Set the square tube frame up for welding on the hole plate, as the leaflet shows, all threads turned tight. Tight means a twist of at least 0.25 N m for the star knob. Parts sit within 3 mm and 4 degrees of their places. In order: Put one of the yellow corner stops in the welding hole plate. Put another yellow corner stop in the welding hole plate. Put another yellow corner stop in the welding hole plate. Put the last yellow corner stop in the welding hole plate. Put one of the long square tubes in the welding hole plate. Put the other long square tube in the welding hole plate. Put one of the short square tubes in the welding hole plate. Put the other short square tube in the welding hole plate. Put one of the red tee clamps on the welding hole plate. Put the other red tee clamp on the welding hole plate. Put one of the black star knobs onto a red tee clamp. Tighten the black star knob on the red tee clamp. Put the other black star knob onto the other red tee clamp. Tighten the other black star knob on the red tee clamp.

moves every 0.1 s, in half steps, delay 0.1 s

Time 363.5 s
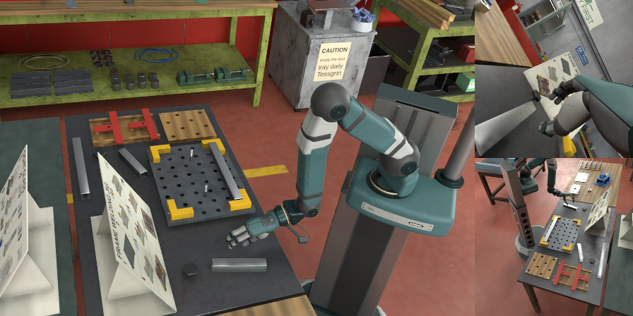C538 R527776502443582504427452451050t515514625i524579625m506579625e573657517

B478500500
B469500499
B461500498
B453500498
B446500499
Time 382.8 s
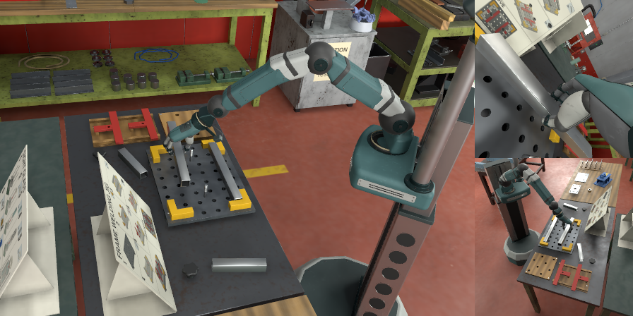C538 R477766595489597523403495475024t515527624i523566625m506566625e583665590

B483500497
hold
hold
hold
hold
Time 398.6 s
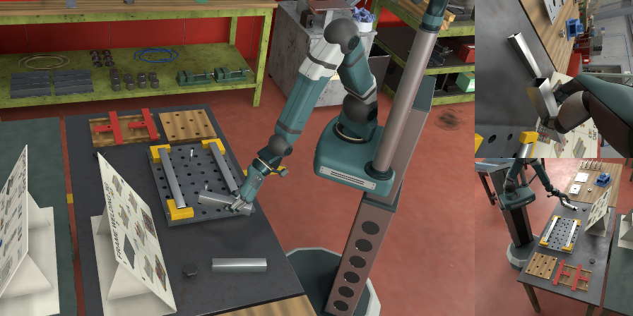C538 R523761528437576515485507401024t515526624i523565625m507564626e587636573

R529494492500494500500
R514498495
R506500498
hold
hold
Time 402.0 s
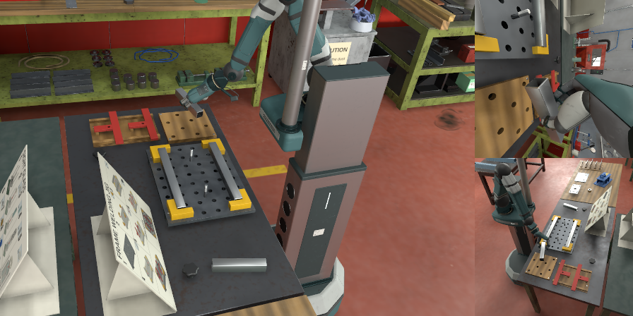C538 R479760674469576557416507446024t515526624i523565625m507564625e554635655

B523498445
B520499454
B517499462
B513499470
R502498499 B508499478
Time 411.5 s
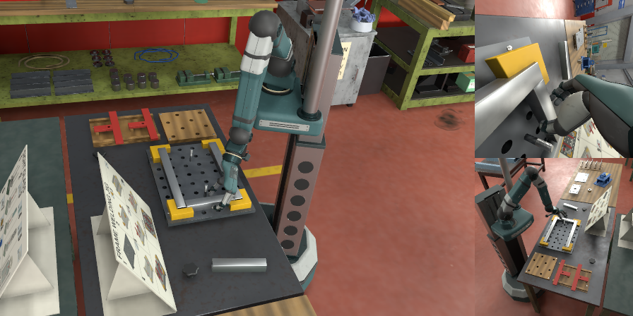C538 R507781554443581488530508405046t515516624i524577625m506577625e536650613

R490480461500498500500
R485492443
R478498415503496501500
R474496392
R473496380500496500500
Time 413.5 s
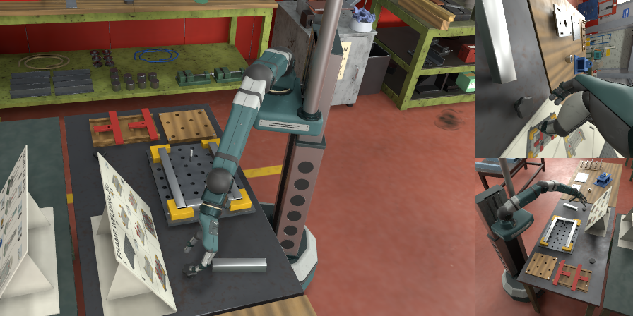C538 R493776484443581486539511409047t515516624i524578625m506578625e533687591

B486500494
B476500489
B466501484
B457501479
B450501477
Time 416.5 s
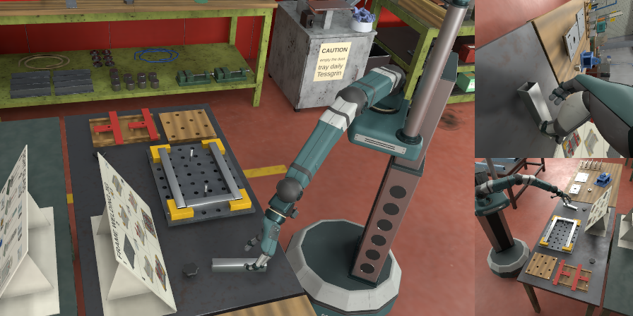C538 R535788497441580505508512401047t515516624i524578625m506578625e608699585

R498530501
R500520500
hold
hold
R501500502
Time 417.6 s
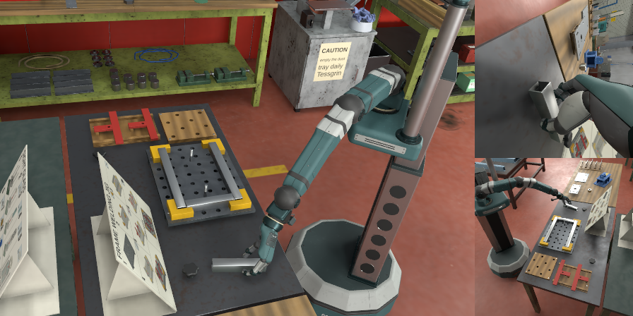C538 R535793497441580505508512401037t515522624i524573625m506573625e608703584

Rt500503500i500496500m500496500
Rt500503500i500496500m500496500
Rt500503500i500501500m500496500
Rt500504500m500496500
Rt500501500m500496500
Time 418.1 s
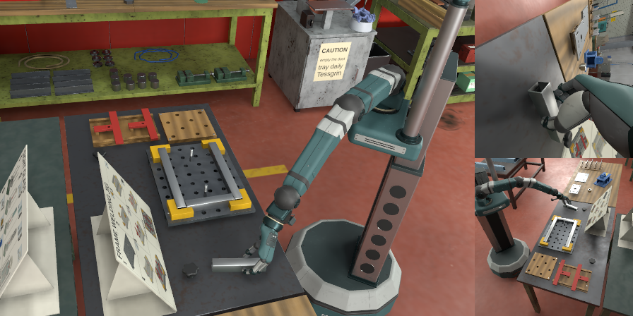C538 R535793497440580505508512401029t515525624i524571625m506568625e608703584

Rt501508498i499495499m500497499
Rt502519495i499489498m500492497
Rt503527490i498485496m500488494
Ri499487497
Rt502527491i499487497m499487495
Rt502526491
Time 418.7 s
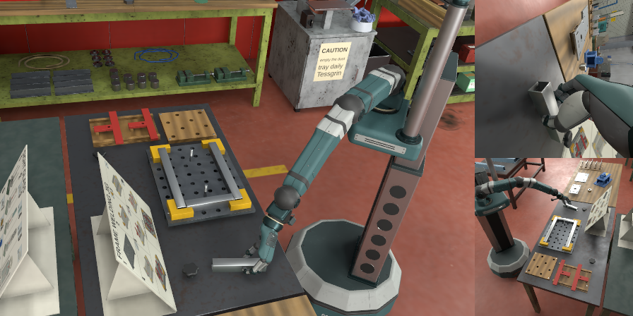C538 R535793497440580505508512401025t516528624i524568625m507567624e608703584

Ri498486496
R500496500
R500484500
R501466502501498502500
R510452508498496504500
R523446516497496507500
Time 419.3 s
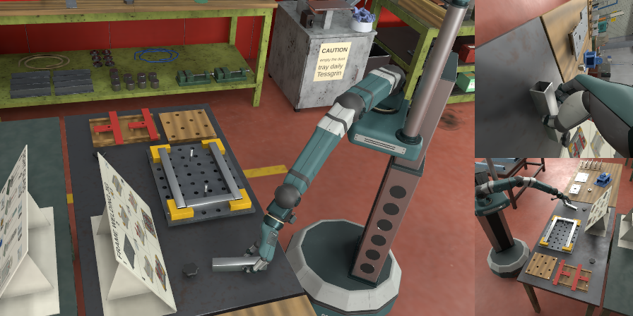C538 R535789497440580505509512401025t515528624i523568625m506567625e608696585

R538436527495492511500
R552428537495490513500
R558420542493488515500
R558420542494488516500
R550432538495490513500
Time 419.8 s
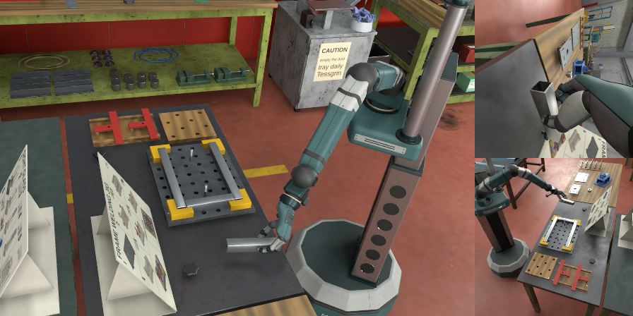C538 R547771505431573495516508402024t515528624i523568625m506567625e616668591

R538446530497494509500
R522464521499496506500
R511478512498498504500
R505490507499498503500
R502496503
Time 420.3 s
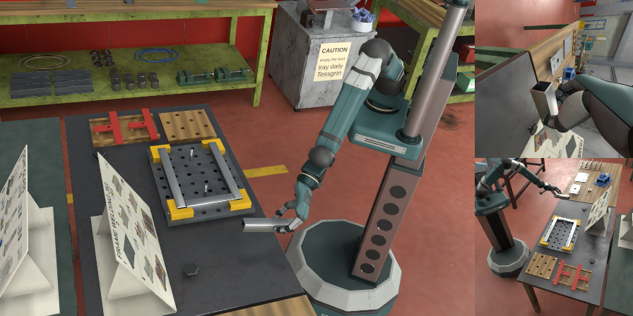C538 R554760510427567490520507402024t515528624i523568625m506567625e620658595

hold
hold
B500500498
B502500492
B504500482
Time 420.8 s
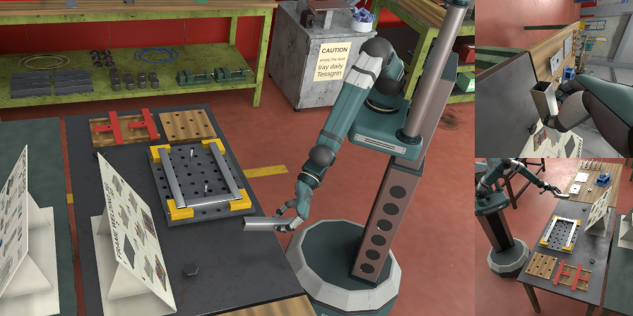C538 R554760511427567490520507402024t515528624i523568625m506567625e620658596

B506500472
R497498502 B508500462
B510500454
R498498504 B512499446
B513499438
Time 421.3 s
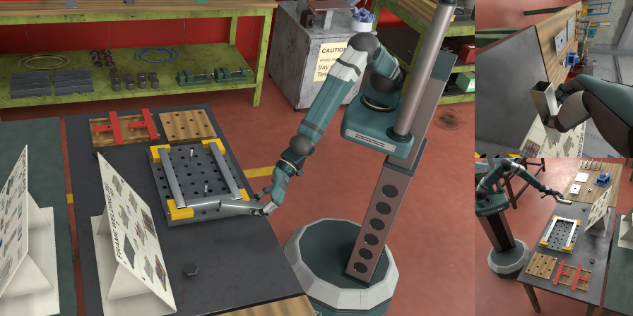C538 R531760532426567501505507400024t515528624i523568625m506567625e609658606

B515499433
B516499428
R499498503 B517499423
B517499419
B518499417
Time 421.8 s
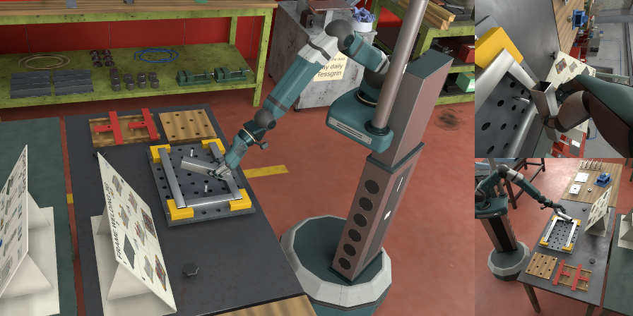C538 R498760579429567521479507403024t515528624i523568625m506567625e593658629

R501498502498500501500 B518498416
B519498415
B518498417
R501496502500500500500 B518499421
B517499424
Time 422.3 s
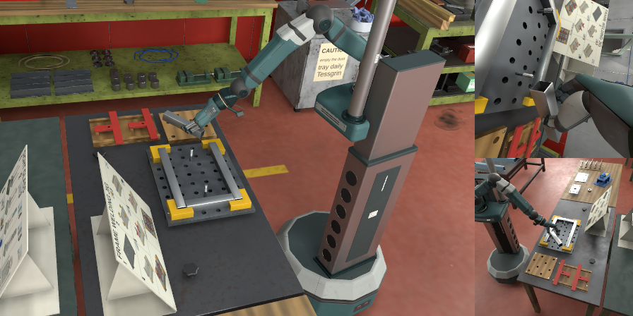C538 R478760639439567541450507414024t515528624i523568625m506567625e583658659

B516499428
R501498502 B514499432
B513499440
B512499448
R502498499 B510499456
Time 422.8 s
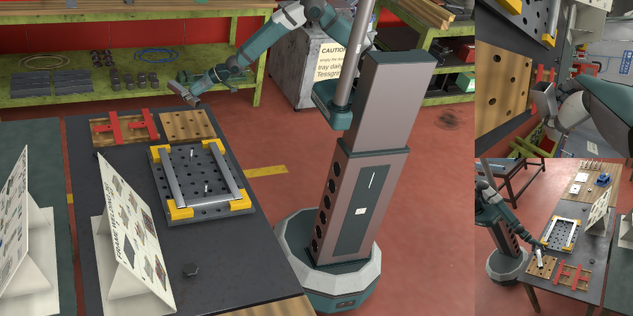C538 R475760689450567554431507428024t515528624i523568625m506567625e582658683

Rt501525491 B508499464
B505499473
R502496499 B503499483
R501498497 B502500493
R501498497 B504500503
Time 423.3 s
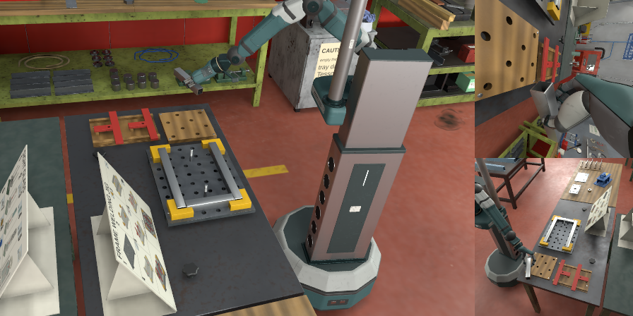C538 R477760707455567558425507434024t515528624i523568625m506567625e583658692

B508500511
B515500521
R501498502 B521500530
R500498500 B528501540
B534501548
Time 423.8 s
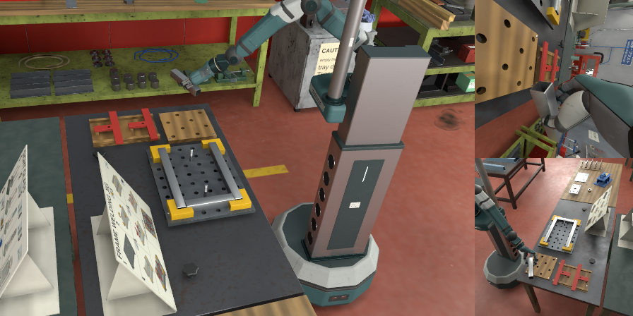C538 R473760701450567554431507428024t515528624i523568625m506567625e580658694

B540502554
R501498502 B544502560
B549503567
B553503573
R500498500 B557504578
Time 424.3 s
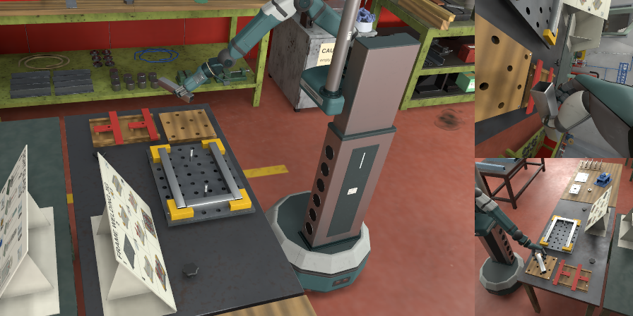C538 R465760683439567542449507414024t515528624i523568625m506567625e571658701

B559505581
R501498497501498502500 B562505584
B563505584
R501500502500500500500 B564505584
B564505585
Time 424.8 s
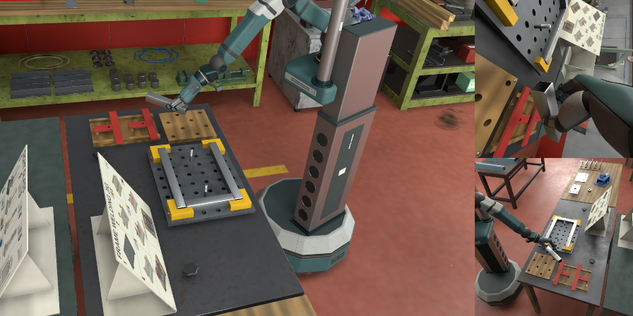C538 R461760656429567521477507403024t515528624i523568625m506567625e557658705

R500498500 B563505584
B562505582
B560505578
B556505574
B553504569
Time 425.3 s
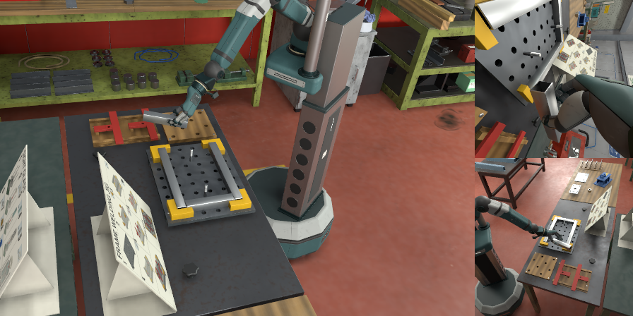C538 R465760631426567500507507400024t515528624i523568625m506567625e542658706

B549504563
B545503557
R499498503 B539503550
B534502543
B528502536
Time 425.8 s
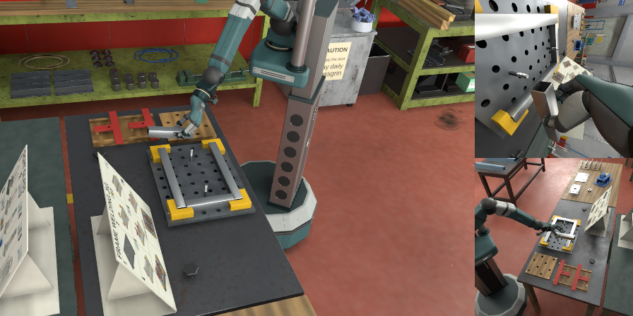C538 R472760614428567484527507404024t515528624i523568625m506567625e531658704

B521502527
R500498500 B515501519
R500498500 B508501510
R498498504
hold
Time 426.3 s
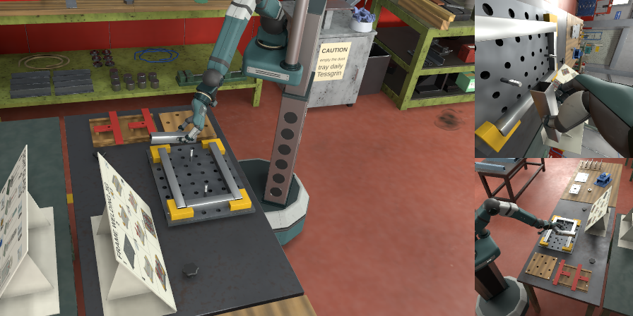C538 R473760611429567480532507406024t515528624i523568625m506567625e528658703

hold
R500498500500500500500
hold
hold
hold
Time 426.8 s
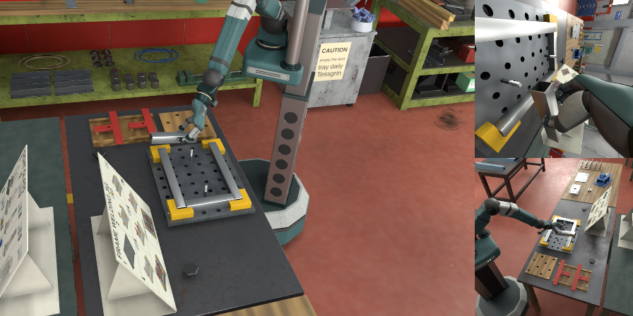C538 R474760610429567480533507406024t515528624i523568625m506567625e528658703

hold
hold
R509508513 B500500500
R521520527499500498500
R533536545498502497500
R540548558497502495500
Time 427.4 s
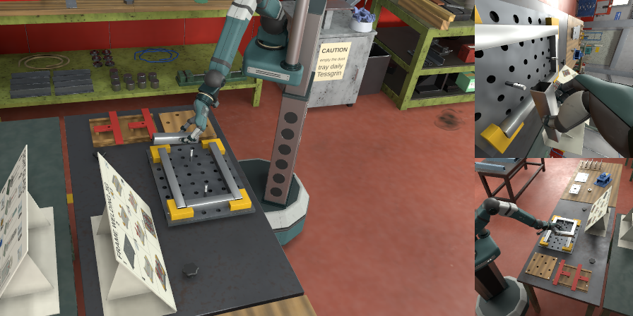C538 R477763614429568480533506406024t515528624i523568625m506567625e529657703

R539548556497502495500
R530540547498502497500
R521526534
R512516521
R504506509
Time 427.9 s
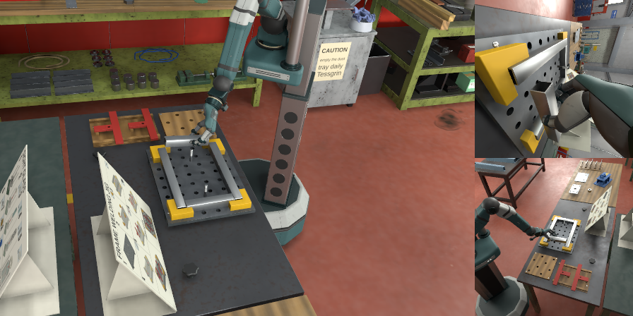C538 R485774625431570480532503405024t515528624i523568625m506567625e529658703

hold
hold
R499506503502502499500
R499514503
R499518503
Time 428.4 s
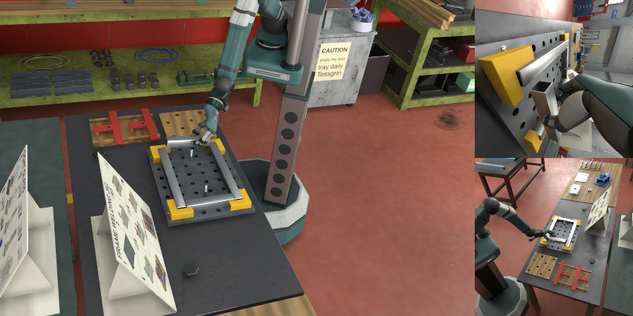C538 R485776626432570481531504405024t515528624i523568625m506567625e529659702

R501516502498500501500
R507510503
R509504503499500498500
R507502503501500497500
R501504502505500497500
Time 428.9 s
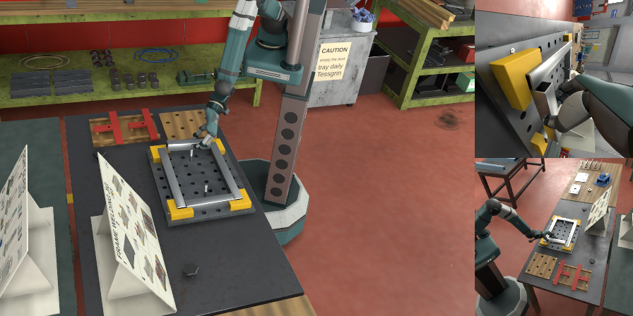C538 R486779626432571480531503405024t515528624i523568625m506567625e529660701

R501506502507500495500
R501508502507502495500
R501514502507502495500
R498518501508500497500
R498518504508500497500
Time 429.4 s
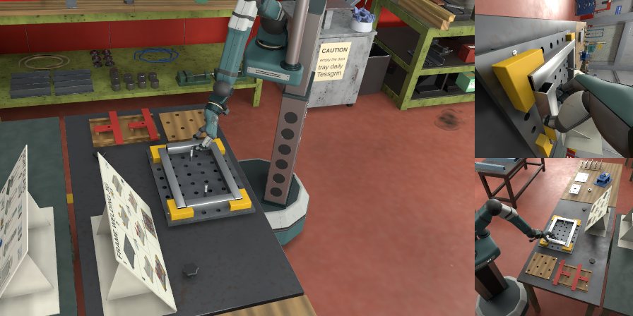C538 R486782626435574485530507405024t514528624i523567625m506567625e528662700

R496514505
R496510505502500499500t503525492m500486494
R497508507
R499504506
hold
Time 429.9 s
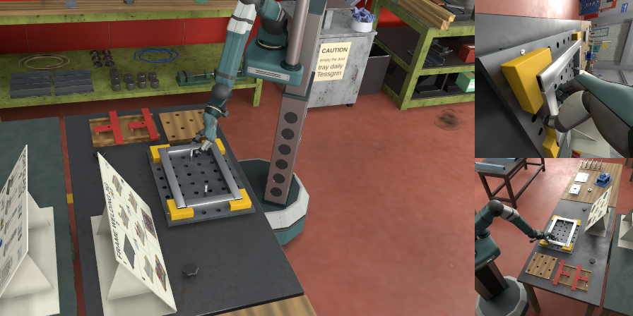C538 R486785627436575487530510405024t515528624i523568625m506567625e527664699

hold
R498504504502500499500t501513496i499493498m500493497
Rt500500499i500500501m500499500
Rt500498500i500502500m500502500
Rt500496500i500504500m500504500
Rt500491500i500508499m500508500
Ri500508500m500508500
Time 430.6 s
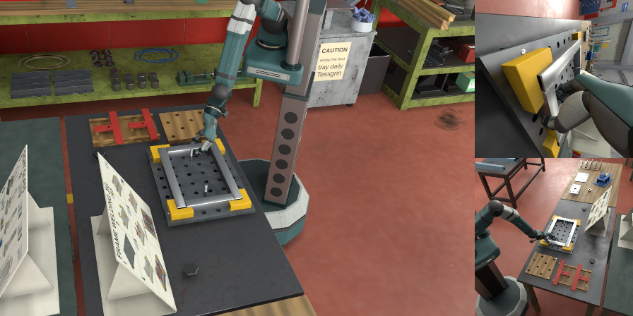C538 R486785627436576488530510405031t515525624i523571625m507571625e527664699

R499500503t500495500i500505500m500505500
Ri500499500m500501500
Ri500498500m500499500
hold
hold
R500484500
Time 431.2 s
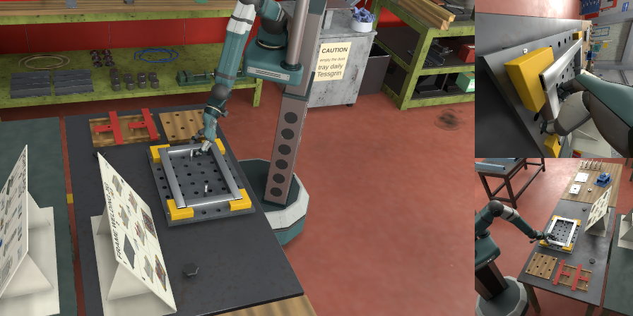C538 R485786627436576488530510405043t515518624i523576625m507576625e527664699

R500464500
R504442502
R508426502
R509428503
R509442503
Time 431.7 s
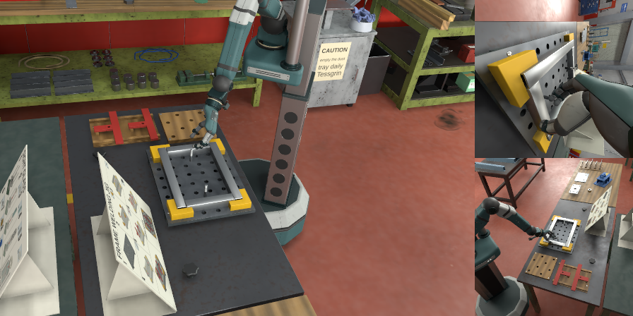C538 R487773627436576487531510405043t515518624i523576625m507576625e531654706

R506462501
R503476501500500500500
hold
R500496500
hold
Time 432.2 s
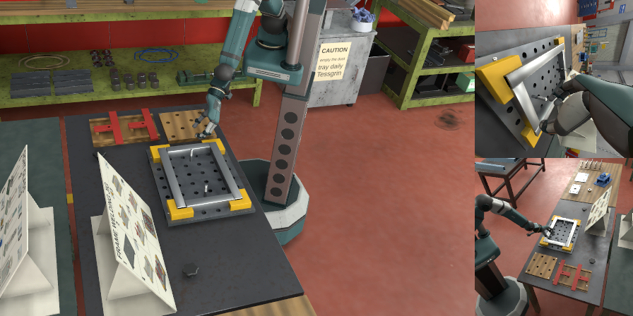C538 R488765628436576487531510405043t515518624i523576625m507576625e533650709

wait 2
Rt500497501i499504501m499495498
Rt500488502i497514502m498480487
Rt501480501i496522500m499473471
Rt501477499i495521498m501474456
Rt500480497i494517496m502486467
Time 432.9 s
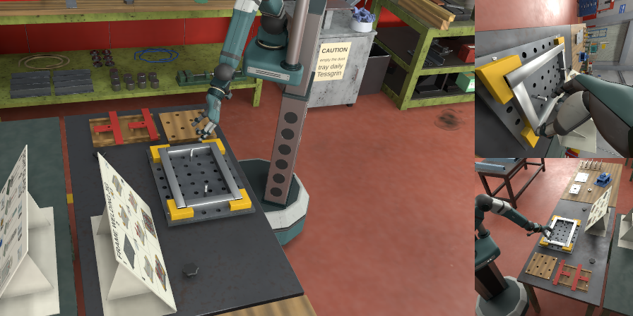C538 R488765628436576487531510405057t515500625i520596626m505548596e533650709

Ri496510498m501495482
Rm500499493
Rm500500495
hold
hold
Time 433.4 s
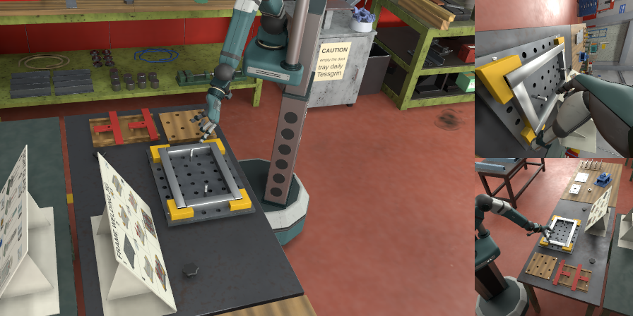C538 R488765628436576487531510405072t515488623i516606624m506543575e533650709

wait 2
R498500487495504496500t500513502i499488502
R496500469490508492500t500516500i499482499
R492502442482514488500t501516497i500484497
R491502424476518483500t500512491i500488488
R492502411471520479500t501513484i501489484
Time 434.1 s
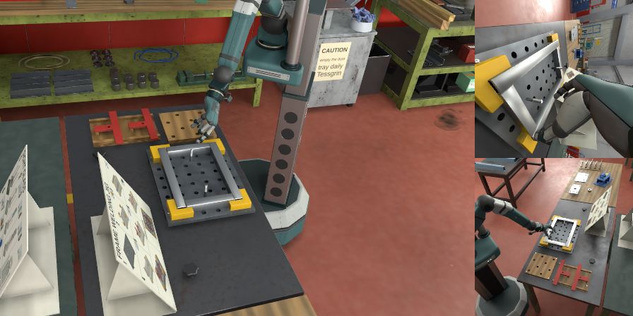C538 R486766619440579484524499403046t515505622i515587622m506543575e531655704

R494502407468520478500i500494490
R496502420472516480500t500505491i500497493
R499502442480510485500t500501498i500499500
R501500463486506490500t500504500i501495499m500500498
R502500479492504496500t500501500i500498500m500500499
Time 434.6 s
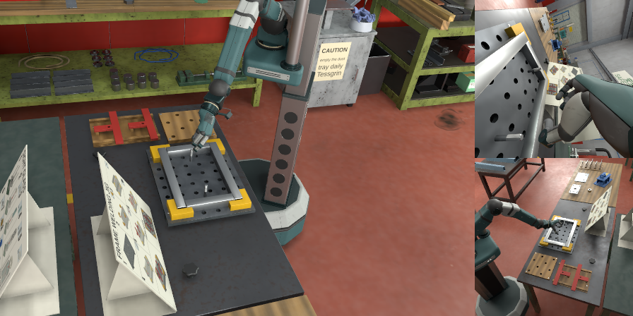C538 R485766599451583475508475403030t516516608i516578609m506543575e530665697

R502500489494502499500t500504499i500496498m500500498
R502500496497500499500t500499499i500502499m500500501
hold
R501500502
B500500499
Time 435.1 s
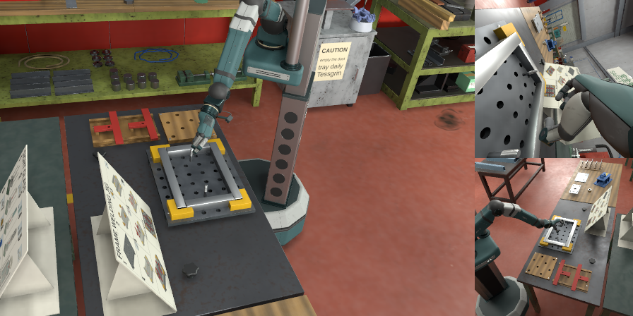C538 R485766597452583472506472404028t516517607i516577608m506543574e530666696

B500500494
B500500485
B500500473
R497500502 B500500461
B500500451
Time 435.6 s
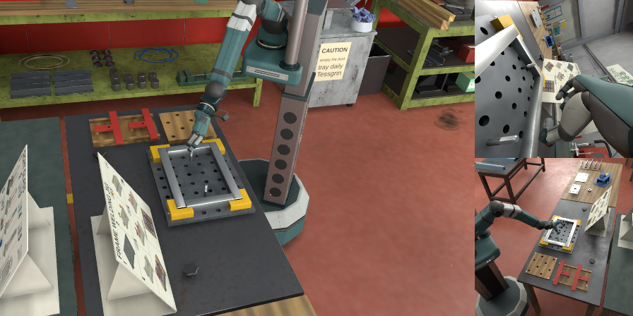C538 R477766602451583475501472404029t516517607i516577608m506543574e526666700

R498498501500500500500 B500500442
B500500435
R498498501 B500500428
B500500423
R499500503 B500500420
